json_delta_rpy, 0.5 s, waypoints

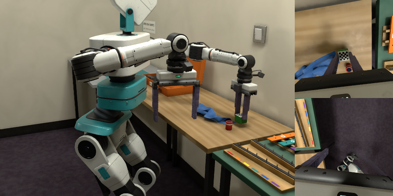R 400 -361 189, 0 0 -100, -87 -50 0, 128. L 609 91 55, -1 0 -100, 67 -74 0, 41. Base. Camera 644 -1345 576, -32 90 -30, 94 33 -1

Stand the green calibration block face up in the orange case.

{"right": {"position": {"x": 0.0, "y": -0.1, "z": -0.1}}, "left": {"position": {"x": -11.7, "y": 11.2, "z": 67.9}, "rotation": {"roll": 0.5, "pitch": -0.1, "yaw": 0.0}, "grip": 0.27}, "base": {"forward": -0.2, "left": 0.0, "turn_left": 0.0}}
